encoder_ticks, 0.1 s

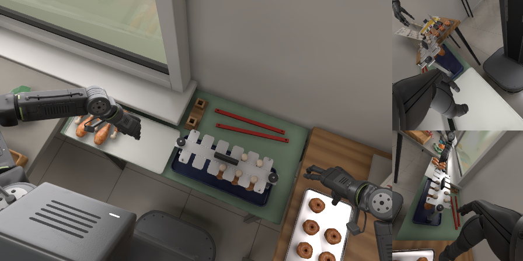R joints 105 93 -114 108 117 -57 -55, 410 -378 1033, 0 0 -100, 50 86 0, 81, tips 13 -11 103, 20 88 105, 5 90 105, -9 34 55, -18 33 50. L joints 65 67 -95 112 93 -49 -53, 385 224 890, 0 15 -99, 1 99 15, 18, tips 13 -18 105, 13 -61 105, 5 -36 62, -9 -34 56, -18 -32 49. Torso joints 801. Base. Camera 159 -131 1839, 32 15 -93, 38 -92 -2
3242,3103,755,3277,3376,1397,1422,81,13,-11,103,20,88,105,5,90,105,-9,34,55,-18,33,50,2789,2805,968,3323,3110,1489,1443,18,13,-18,105,13,-61,105,5,-36,62,-9,-34,56,-18,-32,49,801,0,0,2048

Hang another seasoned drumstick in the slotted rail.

3242,3103,755,3277,3375,1397,1423,81,12,-11,103,21,90,104,5,90,106,-9,34,55,-18,33,49,2735,2840,968,3227,3168,1512,1280,18,12,-18,105,13,-61,105,5,-37,62,-9,-33,57,-18,-32,49,801,0,0,2048
